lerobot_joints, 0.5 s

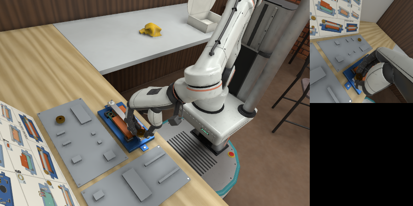R joints -23 0 116 -64 83 84, 525 51 67, 2 -1 -100, 38 -92 1, 20, tips 22 44 176, 34 86 178, 9 85 178, -15 60 80, -31 59 72. Torso joints 323. Base. Camera 837 396 616, -53 -52 -67, -77 63 12
{"j1.pos": -23.2, "j2.pos": -0.4, "j3.pos": 115.9, "j4.pos": -64.5, "j5.pos": 82.9, "j6.pos": 83.5, "grip.pos": 15, "thumb_x.pos": 22.1, "thumb_y.pos": 44.3, "thumb_z.pos": 176.1, "index_x.pos": 33.6, "index_y.pos": 86.4, "index_z.pos": 177.9, "middle_x.pos": 9.1, "middle_y.pos": 84.9, "middle_z.pos": 177.8, "ring_x.pos": -14.6, "ring_y.pos": 60.3, "ring_z.pos": 80.0, "little_x.pos": -31.1, "little_y.pos": 59.1, "little_z.pos": 72.2, "t1.pos": 323.2, "forward.pos": 0.0, "left.pos": 0.0, "turn_left.pos": 0.0}

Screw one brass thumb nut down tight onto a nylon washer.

{"j1.pos": -17.6, "j2.pos": 21.5, "j3.pos": 88.4, "j4.pos": -66.0, "j5.pos": 130.1, "j6.pos": 103.2, "grip.pos": 4, "thumb_x.pos": 22.7, "thumb_y.pos": 61.1, "thumb_z.pos": 171.2, "index_x.pos": 31.8, "index_y.pos": 76.5, "index_z.pos": 174.8, "middle_x.pos": 8.6, "middle_y.pos": 75.9, "middle_z.pos": 173.9, "ring_x.pos": -14.8, "ring_y.pos": 60.7, "ring_z.pos": 79.8, "little_x.pos": -30.5, "little_y.pos": 59.1, "little_z.pos": 72.1, "t1.pos": 323.5, "forward.pos": -0.1, "left.pos": 0.0, "turn_left.pos": 0.0}
